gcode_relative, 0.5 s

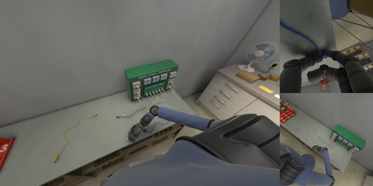R 422 -61 25, -6 67 -74, -88 31 36, 0, tips 0 -22 168, 15 4 172, -15 -25 119. Base. Head -24 47. Camera 127 -39 926, 62 -27 -73, -40 -92 0

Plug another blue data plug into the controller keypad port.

G91 G1 X6.3 Y17.2 Z76.9 A0.0 B0.0 C0.0 S0.3
